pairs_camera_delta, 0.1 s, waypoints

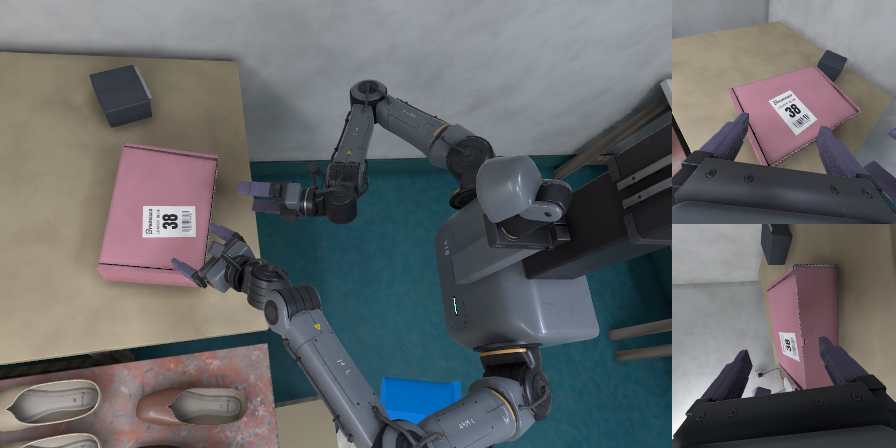R -193 -61 1071, -98 -8 18, 15 32 94, 94. L -285 47 968, -78 -33 54, 59 -68 44, 94. Base. Camera 1173, 26 -36 -90

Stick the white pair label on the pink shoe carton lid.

done
